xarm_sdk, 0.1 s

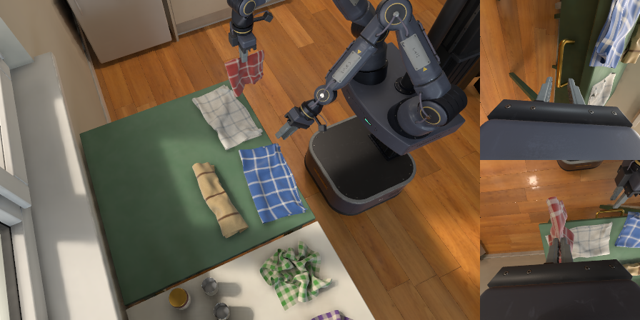R 570 -242 988, 0 0 -100, 0 100 0, 4. L 518 -16 767, 70 0 -71, 71 0 70, 31. Base. Camera 920 570 1867, -17 -45 -88, -91 41 -3
right.set_servo_cartesian([570.2, -241.7, 987.9, 180.0, -0.1, -180.0])
right.set_gripper_position(32)
left.set_servo_cartesian([517.6, -16.1, 766.9, 135.4, -0.1, 90.0])
left.set_gripper_position(236)
base.move(0.0, 0.0, 0.0)

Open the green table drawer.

right.set_servo_cartesian([570.1, -241.9, 987.9, 180.0, -0.1, -180.0])
right.set_gripper_position(43)
left.set_servo_cartesian([530.4, -18.2, 752.0, 135.3, 0.0, 89.9])
